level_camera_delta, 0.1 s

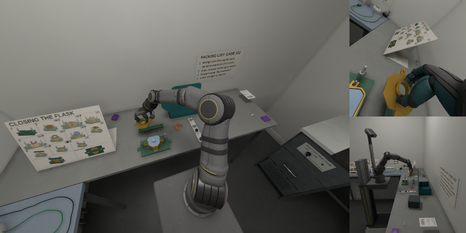R -193 549 451, 1 100 0, -99 1 14, 32, tips 13 16 104, 19 61 105, 3 60 105. Base. Camera 704, 0 75 67, 100 0 0

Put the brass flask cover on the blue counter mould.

R502498498500500500486t502523494i499484496m500493498 B468486501
